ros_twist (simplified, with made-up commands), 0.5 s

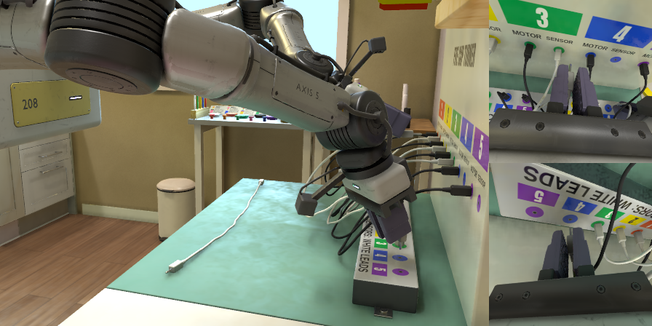R 674 -49 88, 38 24 -90, -54 84 0, 10. L 680 99 218, 91 -3 -42, -3 -100 0, 10. Base. Camera 635 -706 323, -26 94 -22, 96 27 1

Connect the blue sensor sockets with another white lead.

right_twist: {linear: {x: 0.002, y: 0.002, z: -0.019}, angular: {x: 0.01, y: -0.02, z: 0.00}}
right_gripper: {position: 0.000}
left_twist: {linear: {x: 0.000, y: 0.000, z: 0.000}, angular: {x: 0.00, y: 0.00, z: 0.00}}
left_gripper: {position: 0.000}
cmd_vel: {linear: {x: 0.000, y: 0.000}, angular: {z: 0.000}}
